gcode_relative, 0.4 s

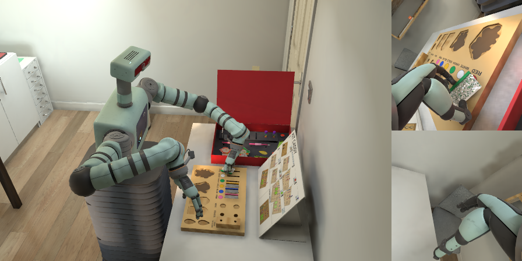R 400 -473 349, 0 0 -100, 64 -77 0, 81, tips 13 -10 103, 18 89 104, 3 90 105. L 498 54 30, 1 1 -100, 34 94 1, 24, tips 13 -14 90, 13 -64 91, 5 -37 55. Base. Camera 562 -1288 1266, -13 80 -59, 99 14 -4

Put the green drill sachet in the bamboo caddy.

T2 G91 G1 X-0.6 Y-0.2 Z29.3 A-0.1 B-0.2 C0.2 S9.1
